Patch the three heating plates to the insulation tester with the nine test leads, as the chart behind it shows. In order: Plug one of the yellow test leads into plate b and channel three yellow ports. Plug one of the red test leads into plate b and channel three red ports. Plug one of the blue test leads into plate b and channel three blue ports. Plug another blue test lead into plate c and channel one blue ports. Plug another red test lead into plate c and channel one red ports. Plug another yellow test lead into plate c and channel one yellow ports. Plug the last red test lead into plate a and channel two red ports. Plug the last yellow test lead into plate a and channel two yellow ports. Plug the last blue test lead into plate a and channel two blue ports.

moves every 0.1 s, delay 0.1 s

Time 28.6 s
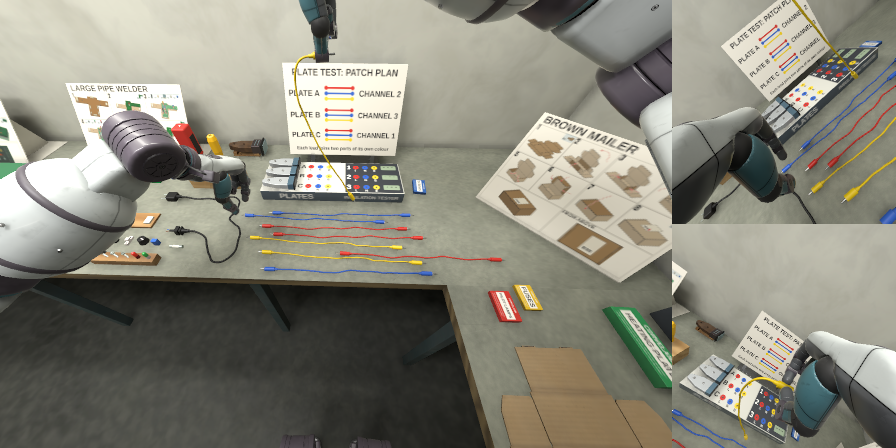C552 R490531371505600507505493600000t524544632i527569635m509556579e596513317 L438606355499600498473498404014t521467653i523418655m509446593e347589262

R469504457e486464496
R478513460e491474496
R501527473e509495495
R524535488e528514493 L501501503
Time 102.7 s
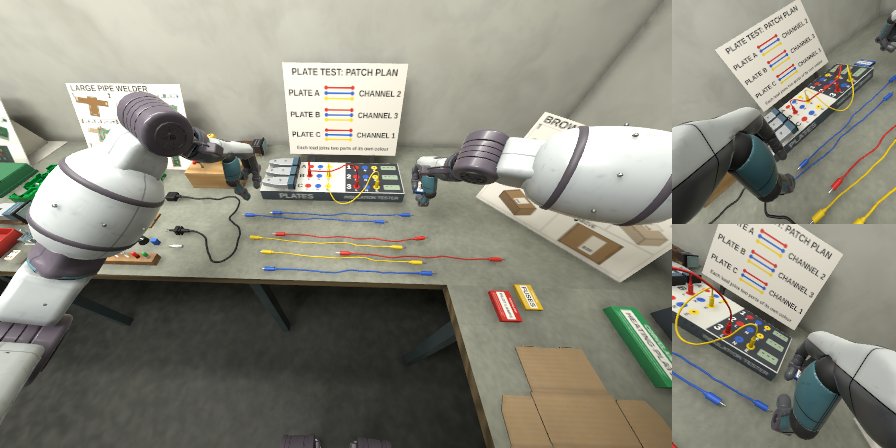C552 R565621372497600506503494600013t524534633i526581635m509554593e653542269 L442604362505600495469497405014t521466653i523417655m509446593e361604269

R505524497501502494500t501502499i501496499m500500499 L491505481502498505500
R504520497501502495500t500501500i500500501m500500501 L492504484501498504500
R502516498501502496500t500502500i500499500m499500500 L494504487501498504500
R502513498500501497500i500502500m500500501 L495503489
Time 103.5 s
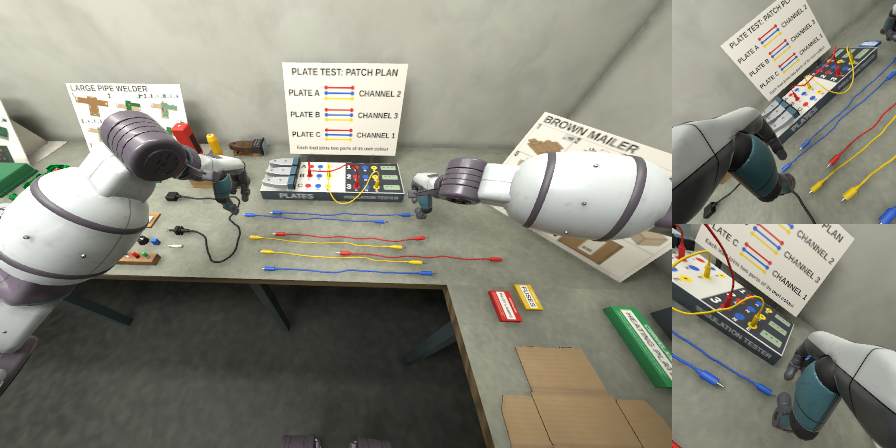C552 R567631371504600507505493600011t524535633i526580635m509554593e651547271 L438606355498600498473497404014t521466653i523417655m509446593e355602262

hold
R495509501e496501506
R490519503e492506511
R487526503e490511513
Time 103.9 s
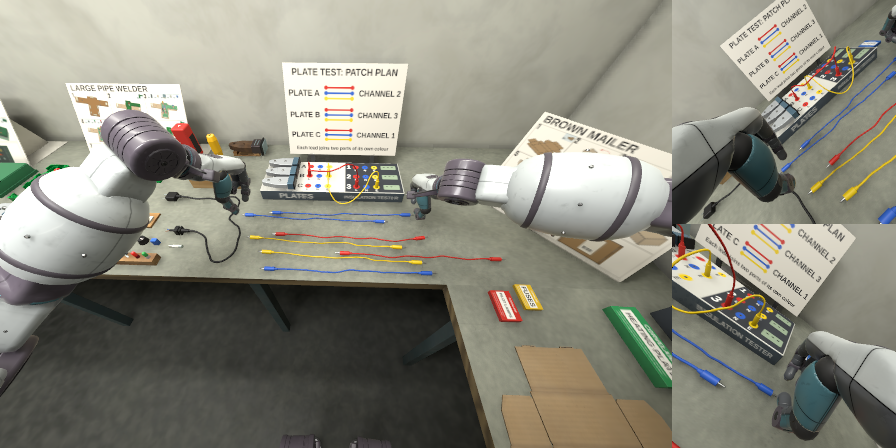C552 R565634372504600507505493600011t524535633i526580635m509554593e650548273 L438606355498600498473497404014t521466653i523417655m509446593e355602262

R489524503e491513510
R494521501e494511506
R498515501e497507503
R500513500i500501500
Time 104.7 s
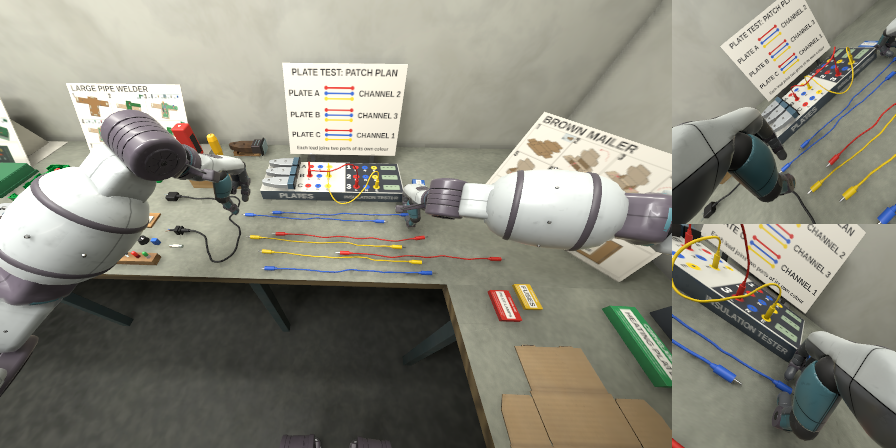C552 R562641373504599511505489599011t524536633i526581635m509554593e648553276 L438606355498600498473498404014t521466653i523417655m509446593e356602263

R504495501
R508482500t500503499i501496499m500500498
R511472501t500508498i501492497m500499496
R509471499t501512496i502489495e507482493
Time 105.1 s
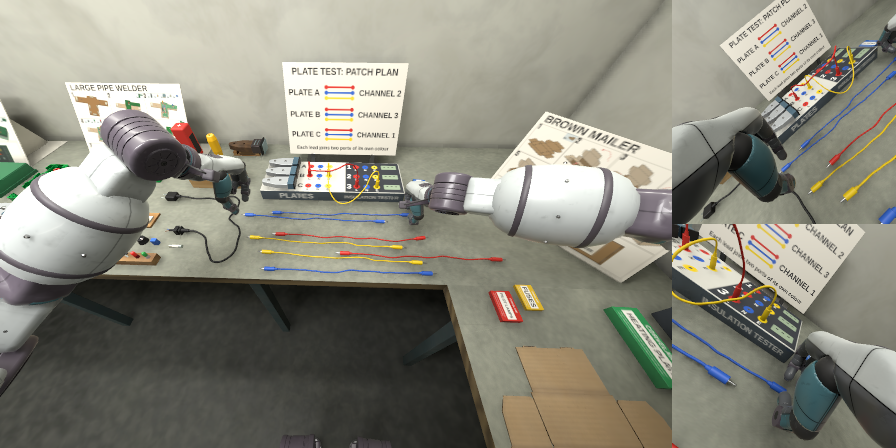C552 R565636372504600508505492600006t524539632i527577634m509554591e650550273 L438606354498600498473497404014t521466653i523417655m509446593e355602262

R506481498t500498501i500502501m500500502
R502492499t500495502i499506503m500501503
hold
hold
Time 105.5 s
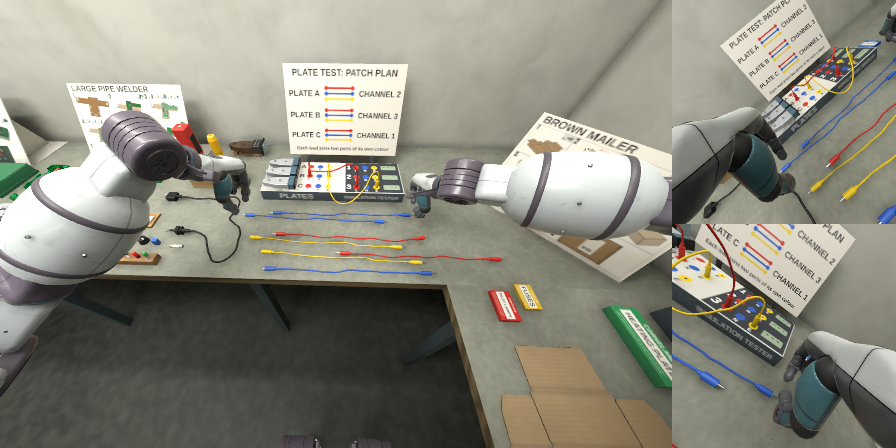C552 R566631372504600507505493600007t524539633i526578635m509554593e651547272 L438606355498600498473497404014t521466653i523417655m509446593e356602262

hold
R495509500t500499500
R491519501500499500500
R489525501
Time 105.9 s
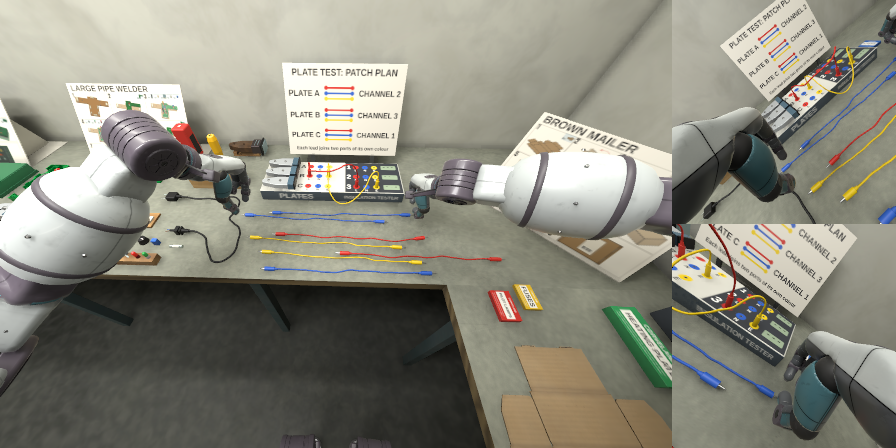C552 R564635372504600506505493600009t524537633i526579635m509554593e649549274 L438606355498600498473497404014t521466653i523417655m509446593e355602262

R492524502e493510508
R495520501e495507506
R498516499
R500513499
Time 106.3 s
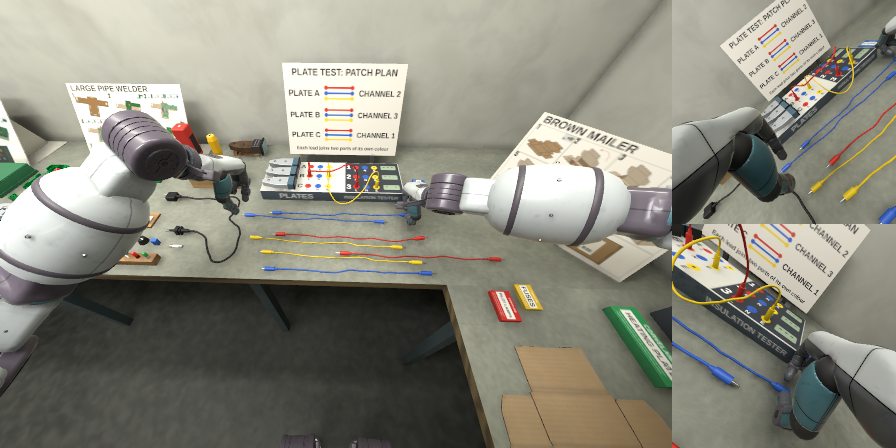C552 R562641373504600508505491600009t524537633i526579635m509554593e648552277 L438606355498600498473497404014t521466653i523417655m509446593e356602263

hold
hold
hold
Ri500499500
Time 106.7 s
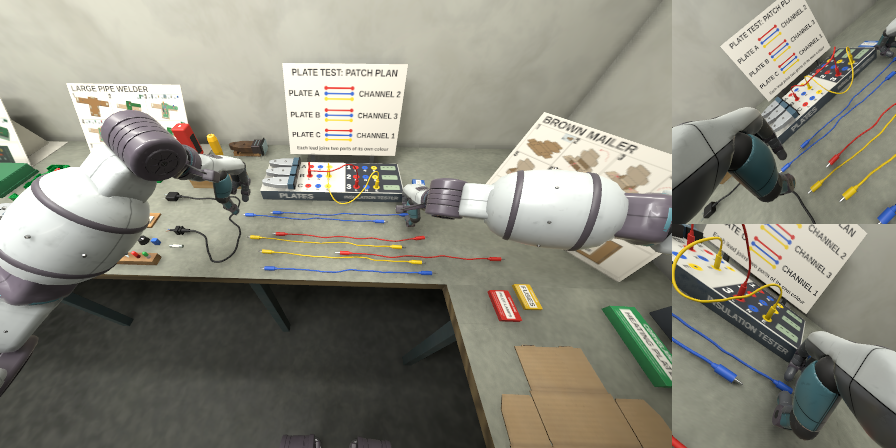C552 R562642373504599511505489599009t524537633i526580635m509554593e648553276 L438606355498600498473498404014t521466653i523417655m509446593e356602263

R503501501
R507489501i500498500
R510477501
R511469500e508481492
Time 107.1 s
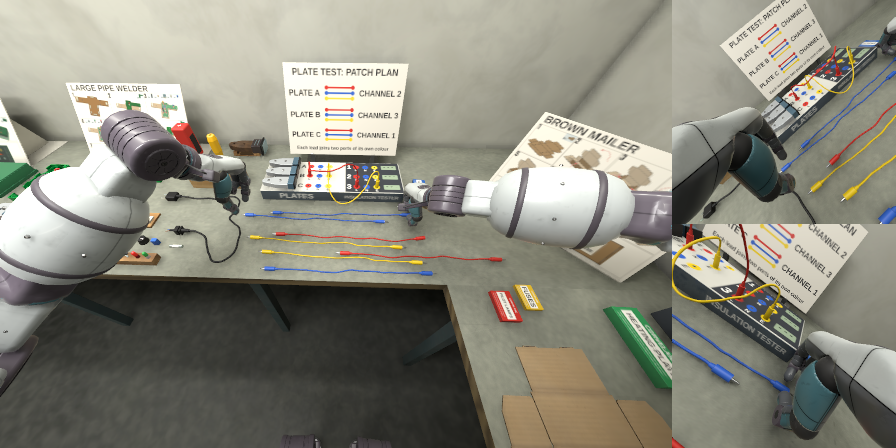C552 R564637372504600508504492600009t524537633i526578635m509554593e649550273 L438606355498600498473497404014t521466653i523417655m509446593e356602262

R508475498i500501500e506484494
R504486499
hold
hold
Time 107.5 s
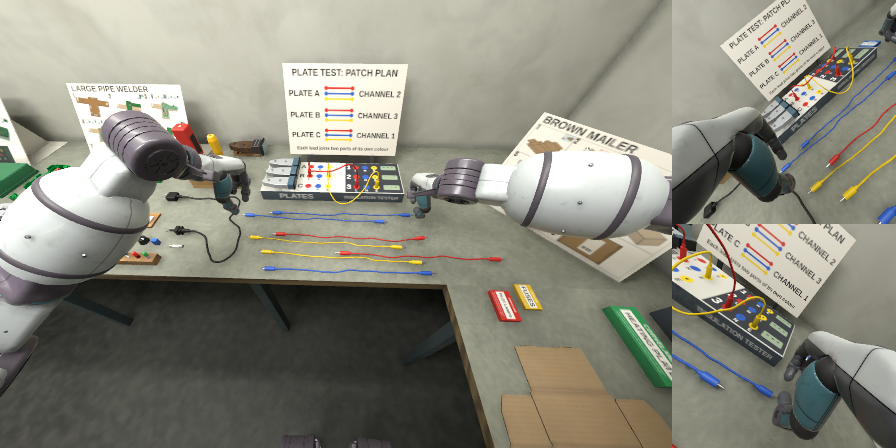C552 R566631372504600507504493600009t524537633i526579635m509554593e651547272 L438606355498600498473497404014t521466653i523417655m509446593e356602262

hold
R495510500
R491519500
R489525501
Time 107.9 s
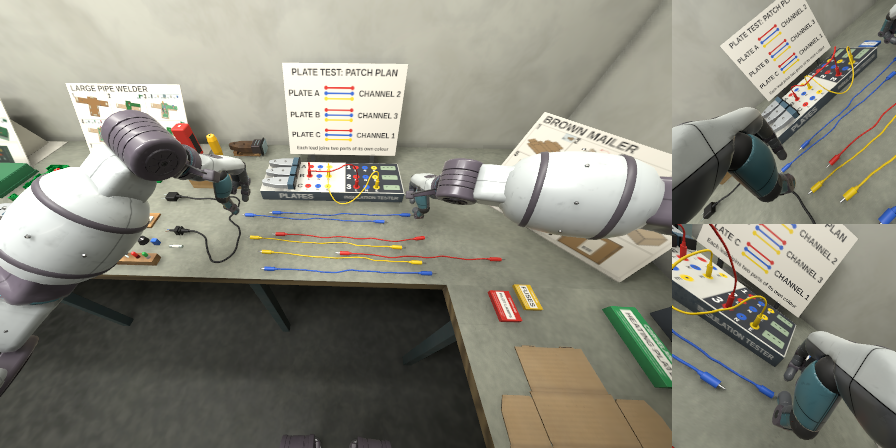C552 R564635372504600506504493600009t524537633i526579636m509554593e649549274 L438606355498600498473497404014t521466653i523417655m509446593e355602262

R493523502
R496520501e494509506
R498516499e497505503
R500513499
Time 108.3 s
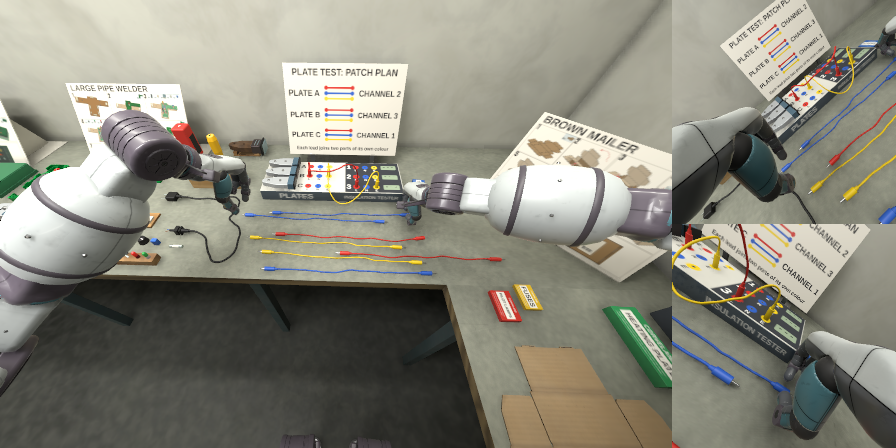C552 R562641373504600508505491600009t524537633i526580636m509554593e648552276 L438606355498600498473498404014t521466653i523417655m509446593e356602263

hold
hold
Ri501498499
hold
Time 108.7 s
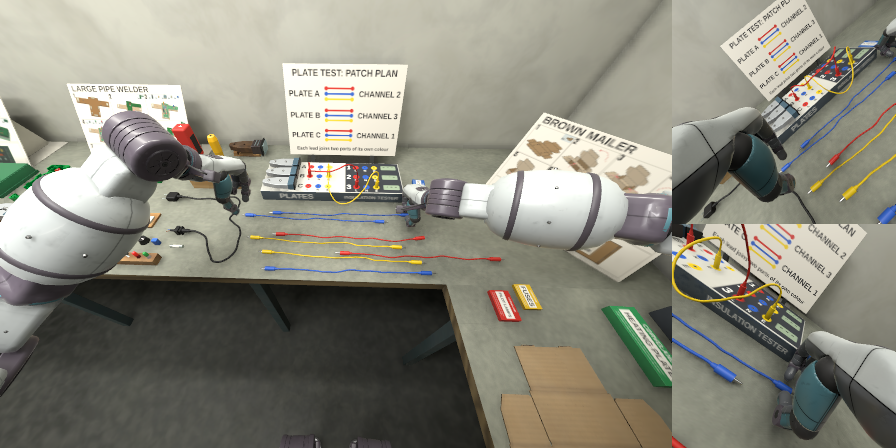C552 R562642373504599511505489599009t524537633i526580635m509554593e648553276 L438606355498600498473497404014t521466653i523417655m509446593e356602263

R503501501
R506489500i500498500
R509477500
R510469500e508481493
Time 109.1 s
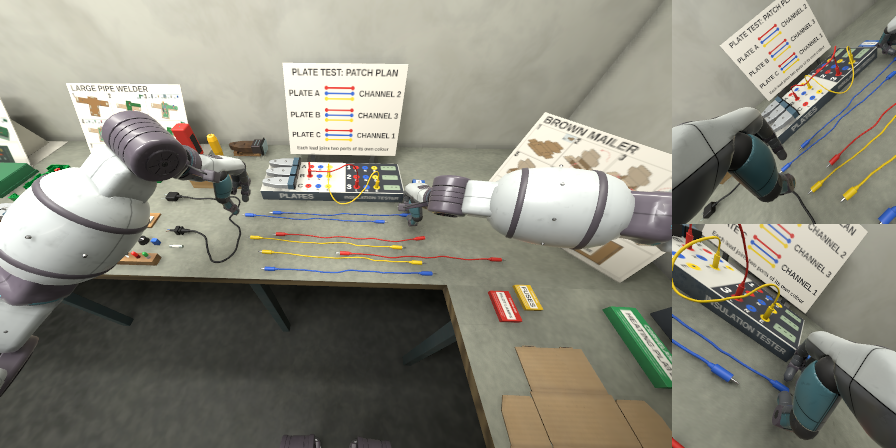C552 R564638372504600508504492600009t524537633i526578635m509554593e649551273 L438606355498600498473497404014t521466653i523417655m509446593e356602262

R508475499i500501500
R504487499
hold
hold
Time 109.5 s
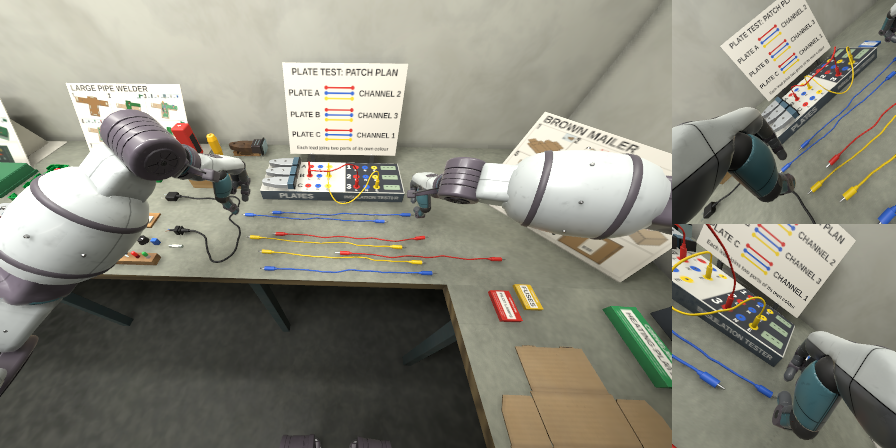C552 R566631372504600507504493600009t524537633i526579635m509554593e651546272 L438606355498600498473497404014t521466653i523417655m509446593e356602262

hold
R490500496 L489508510
R480500493500501500500 L478516521
R469500490500502500500 L468525531
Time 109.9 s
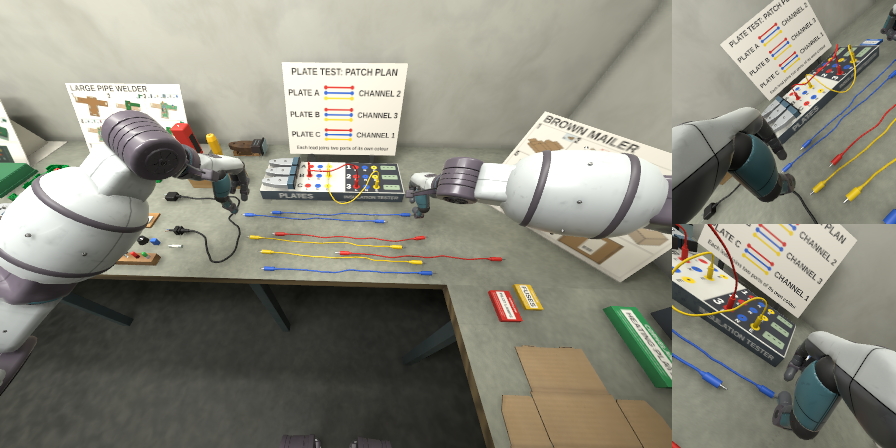C552 R562631371504600507505493600009t524537633i526579635m509554593e649547274 L434608359498600498473497404014t521466653i523417655m509446593e354602261

R465500490500503499500e484504521 L464528535
R464501489e483503522 L463528536
R468500490500502500500e482503521 L465526534
R474501490500502500500 L471522529
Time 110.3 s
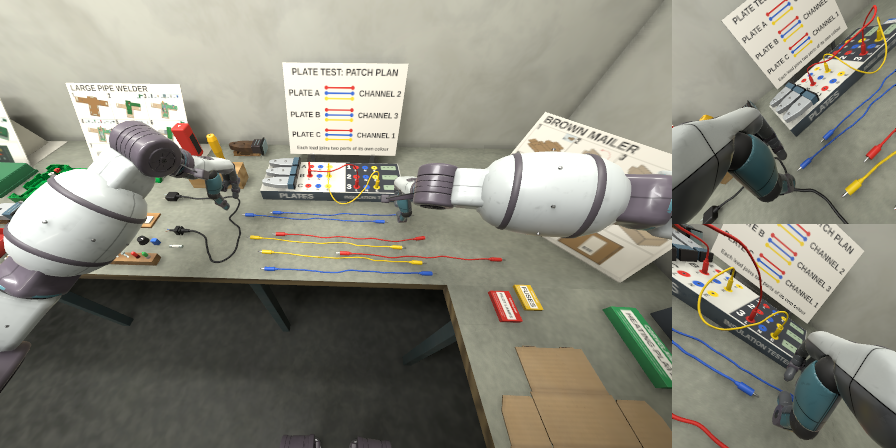C552 R549631367504600507508493599009t524537633i526579635m509554593e644549282 L421620373498600497473496404015t521466653i523417655m509446593e354602260

R480500493 L478517523
R489501496 L487509513
hold
L499500500501500500500
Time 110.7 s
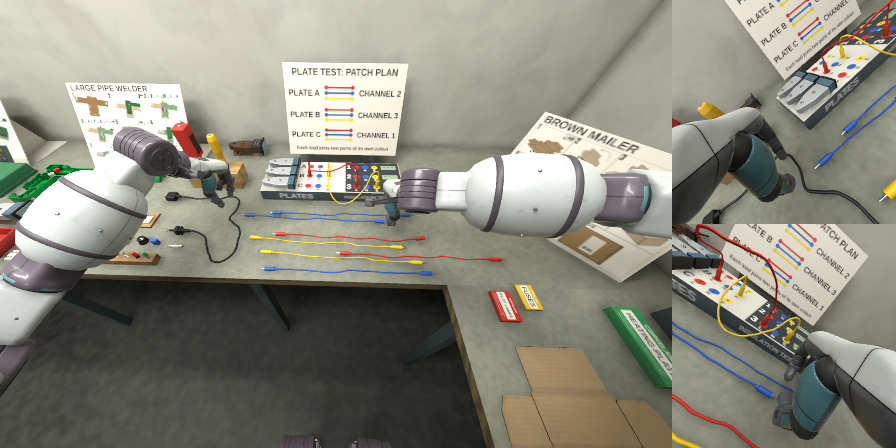C552 R543631365505600507509493599009t524537633i526579635m509554593e641551285 L415624379498600497473497404015t521466653i523417655m509446593e355603260

hold
L500500500
R498505501
R493514502
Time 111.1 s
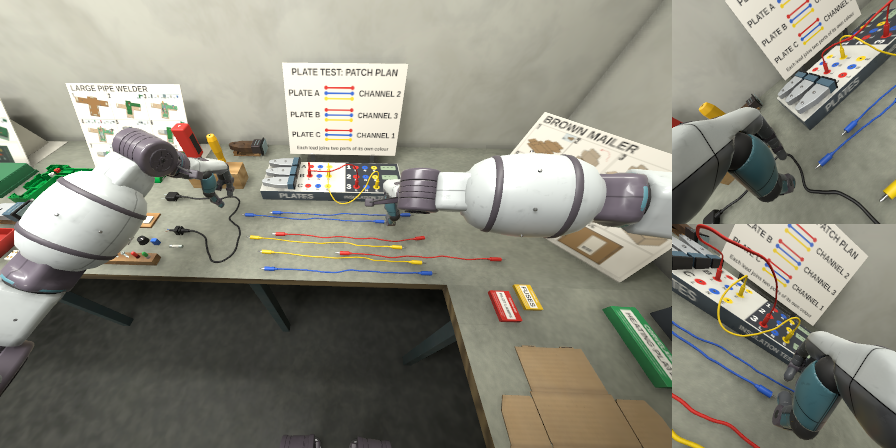C552 R543631365504600507509493599009t524537633i526579635m509554593e640551286 L415624379499600498473497404015t521466653i523417655m509446593e355603260

R490522502e490511509
R490524502e489511509
R493522501e492510506
R497518500
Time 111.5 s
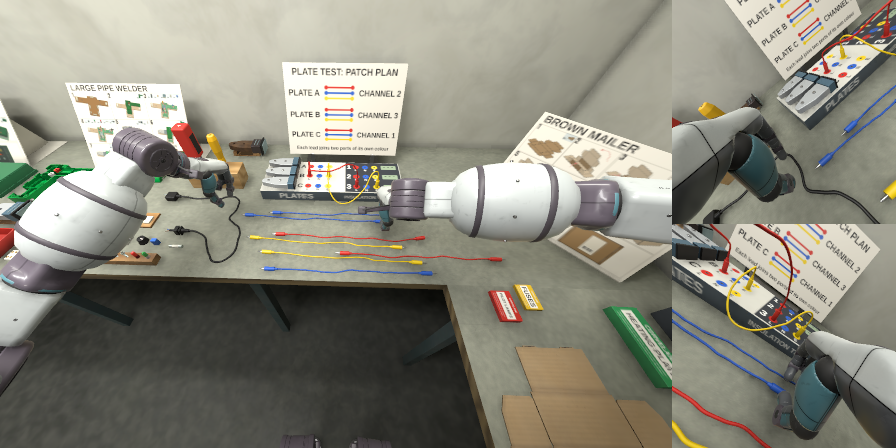C552 R540641366505600506509493599009t524537633i526579635m509554593e637555289 L415624379498600498473497404015t521466653i523417655m509446593e355603260

R499513499
hold
Rt500500501
Ri500500501
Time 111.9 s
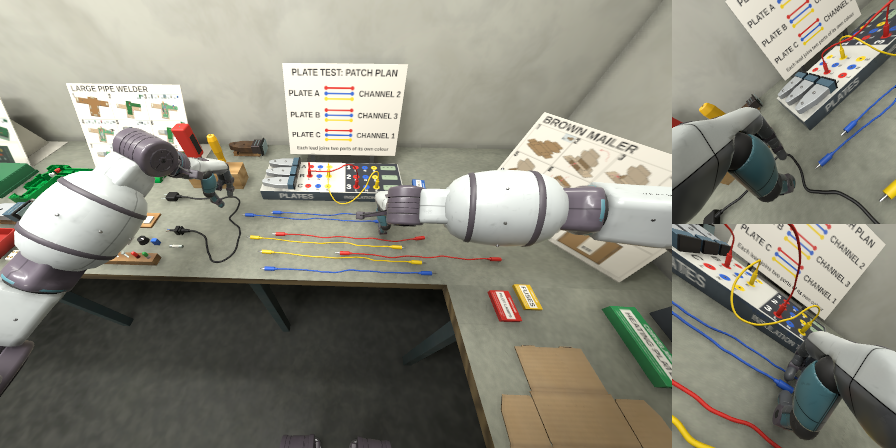C552 R539643366504600507509493599008t524538632i526579635m509554593e636557289 L415624379499600498473498404015t521466653i523417655m509446593e355603260

hold
Ri500499501
Rt500504501i500496500
Ri500495500
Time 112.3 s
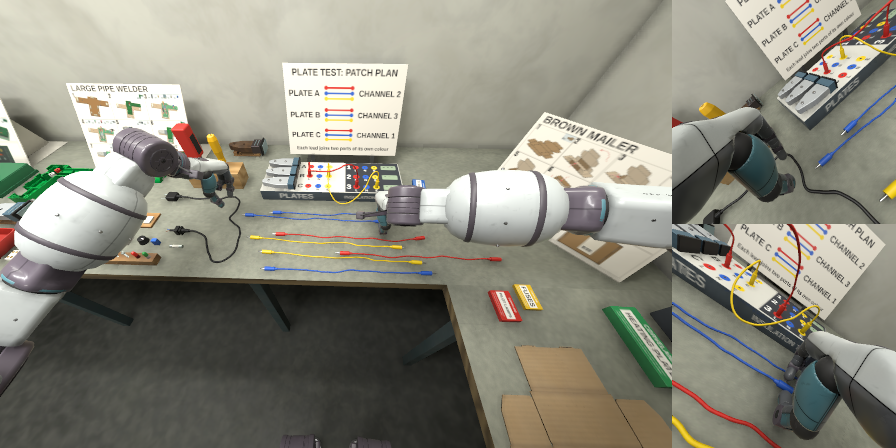C552 R539643366504600507509493599007t524538633i526578635m509554593e636557289 L415624379499600498473498404015t521466653i523417655m509446593e355603260

hold
Rt500502501i500496501
Rt500502501i500496501
Ri500496500
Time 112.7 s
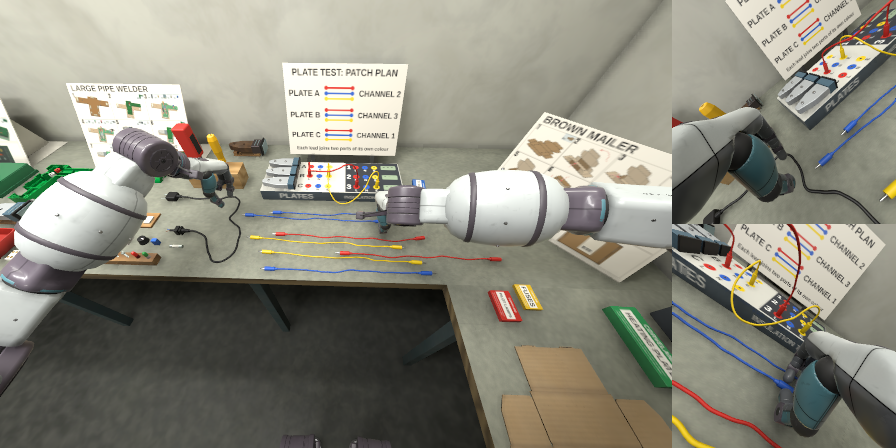C552 R539643366504600507509493599001t524542633i527573635m509554593e636557289 L415624379499600498473498404015t521466653i523417655m509446593e355603260

Rt500503500i500495500
Rt500501499i500498499
Rt501506497i501495497m500500497
Rt502511495i502490495m500499496
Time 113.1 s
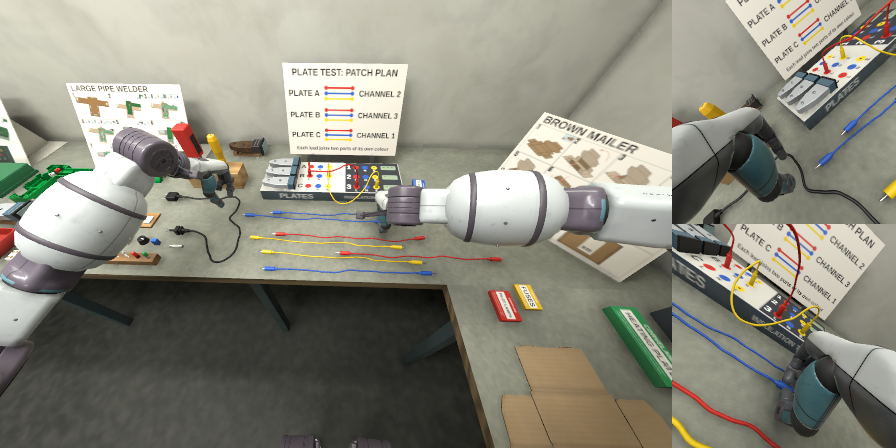C552 R539643366504600507509493599000t524543632i527570634m509554592e636557289 L415624379499600498473498404015t521466653i523417655m509446593e355603260

Rt502512495i502489495m500500496
Rt502512495i502489494m500500496
Ri502489494m500500496
Rm500500496
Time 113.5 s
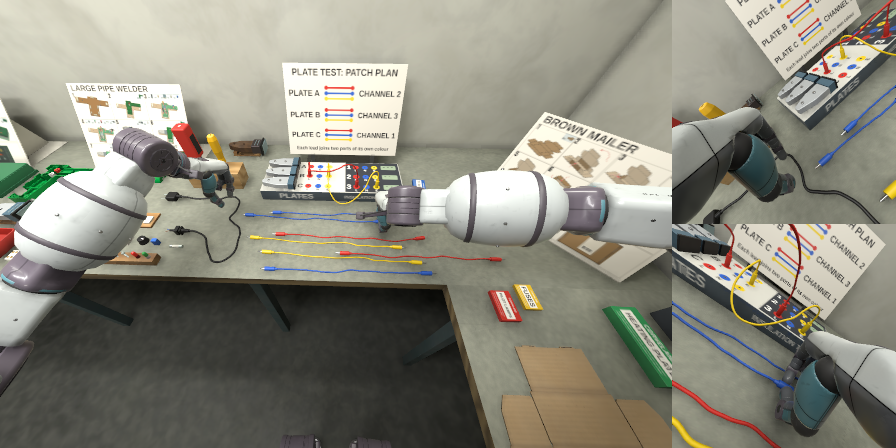C552 R539643366504600507509493599000t524545631i527569634m509554586e636557289 L415624379499600498473498404015t521466653i523417655m509446593e355603260

Ri502488494m500500496
hold
Rm500500496
R500494500
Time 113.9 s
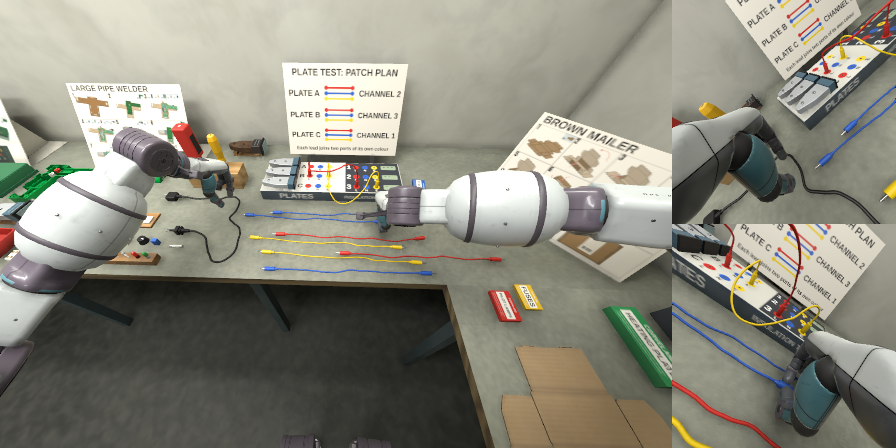C552 R539643366504600507509493599000t524545632i527569634m509554581e636557289 L415624379499600498473498404015t521466653i523417655m509446593e355603260

R499480500
R493464502t502512495m500501498e499481505 L500501500
R483456504e493476512
R472454506500499500500
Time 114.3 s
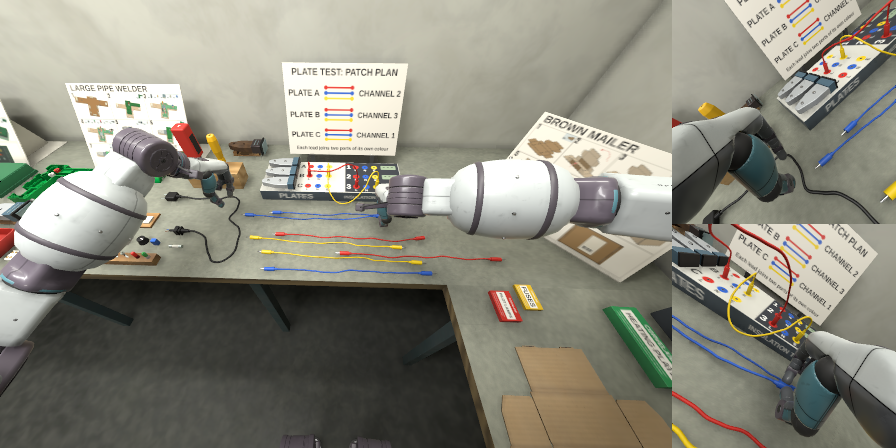C552 R536631367504600507509493599000t524545632i527569635m509555579e635551291 L415624379498600498473497404015t521466653i523417655m509446593e355603260

R466455507 L500502500
R463457508e473482525
R463457508e472479525 L500502500
R463457508500499499500e472476524
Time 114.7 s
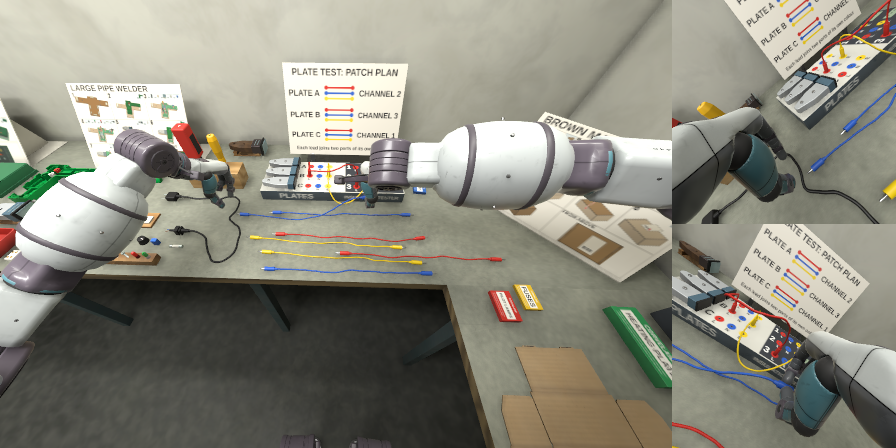C552 R522614370504600507508493599000t524545632i527569635m509555579e626544300 L415625379498600498473497404015t521466653i523417655m509446593e355603260

R464457507
R464456508 L500501500
R463456508e469478520 L500501500
R463457508e467476519 L500502500
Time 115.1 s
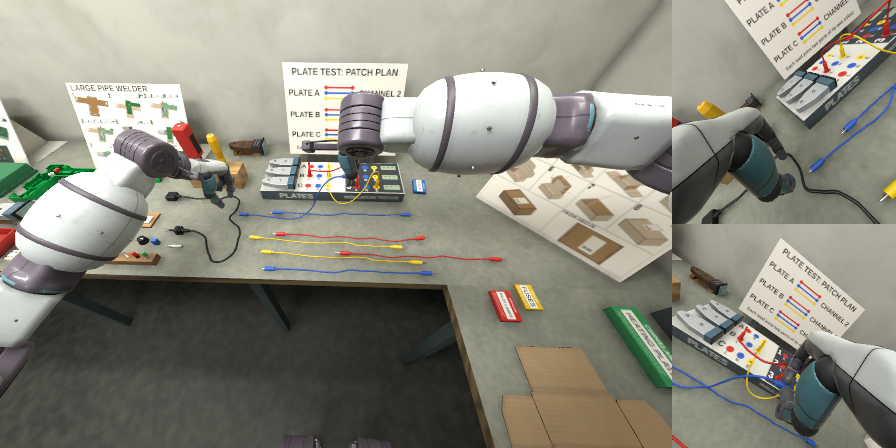C552 R508596373504600507508493599000t524545632i527569635m509555579e615535309 L415625379498600498473497404015t521466653i523417655m509446593e355603260

R463457508500499500500e467476517
R463457508e468476515 L500501500
R464457507
R464457507 L500501500
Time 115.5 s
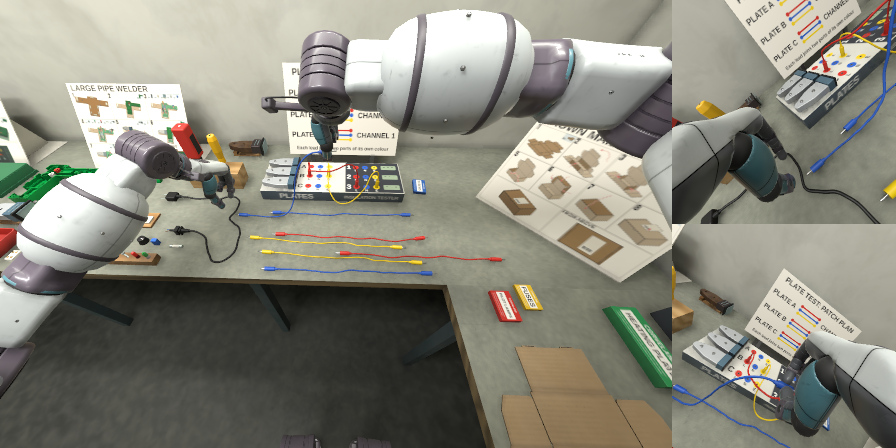C552 R493579376504600507507493600000t524545632i527569635m509555579e602526316 L415626379498600498473497404015t521466653i523417655m509446593e355603260

R464457507e465476511 L499501500
R464461507
R466465505501499500500 L500501499
R469473503
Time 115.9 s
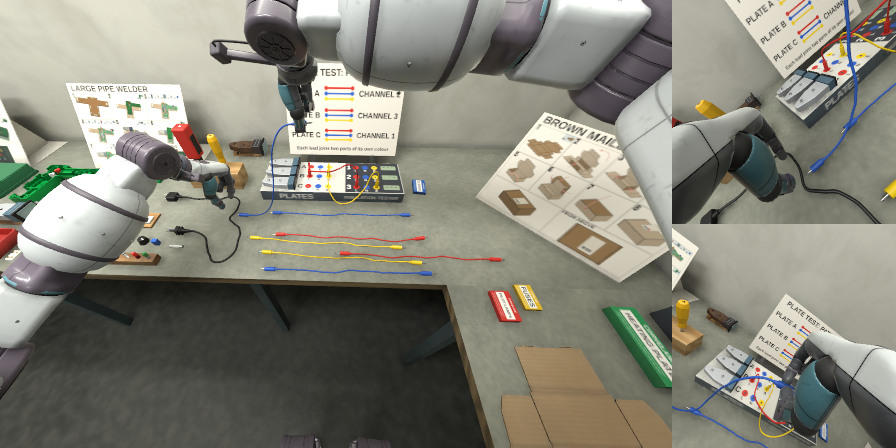C552 R479563379504600506506493600000t523545632i527569635m509555579e588518321 L415626379498600498473497404015t521466653i523417655m509446593e355603260

R472476502 L501501500
R476480502e476485503
R481483501e480487502 L500501500
R487485501
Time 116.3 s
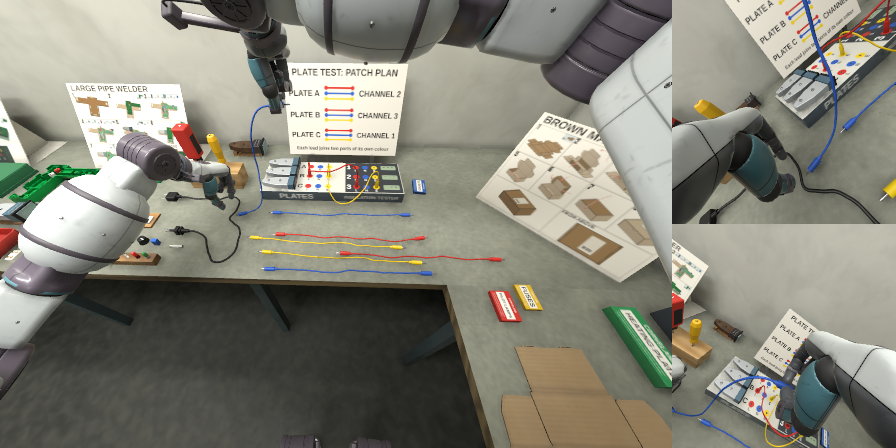C552 R469554380505600507506493600000t523545632i527569635m509555579e578512322 L415627379498600498473497404015t521466653i523417655m509446593e355603259

R490486500 L500501500
R494491500
R497495500
hold
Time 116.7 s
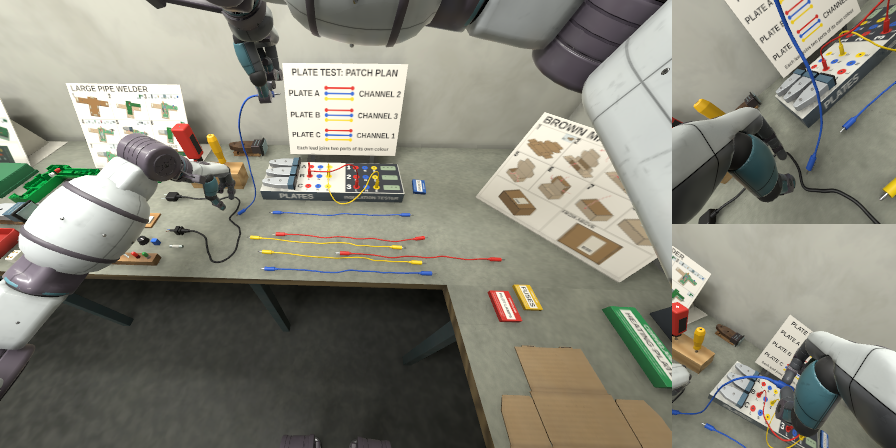C552 R466551380504600507506493600000t523545632i527569635m509555579e575510323 L415627379498600498473497404015t521466653i523417655m509446593e355604259

hold
hold
hold
hold
